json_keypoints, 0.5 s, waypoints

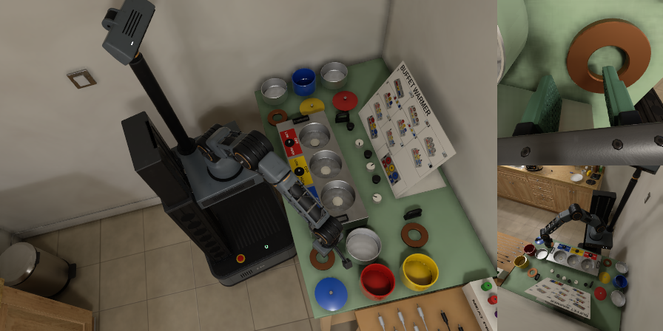R 268 -486 907, 0 1 -100, -94 -34 0, 45. Base. Camera 67 -844 2240, 5 51 -86, 91 -38 -17
{"arm": {"points": [268.4, -487.1, 1027.2, 298.9, -475.1, 907.3, 237.4, -497.4, 907.2]}, "base": [0.0, 0.0, 0.000]}

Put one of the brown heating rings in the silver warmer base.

{"arm": {"points": [267.1, -491.1, 1000.2, 296.2, -479.5, 880.3, 237.5, -500.9, 880.2]}}
